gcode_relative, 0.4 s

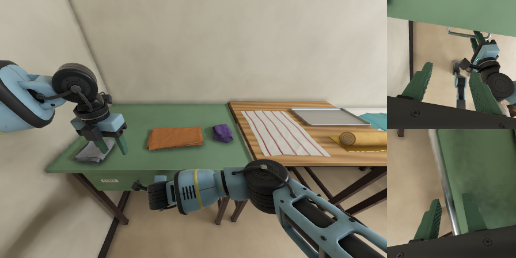R 502 160 739, 52 25 -82, 84 0 54, 32. L 479 249 1022, 0 0 -100, -8 -100 0, 56. Base. Head 0 38. Camera 200 0 1323, 79 0 -62, 0 -100 0

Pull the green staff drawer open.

T1 G91 G1 X0.5 Y0.3 Z-1.1 A0.0 B0.0 C0.0 S0.5
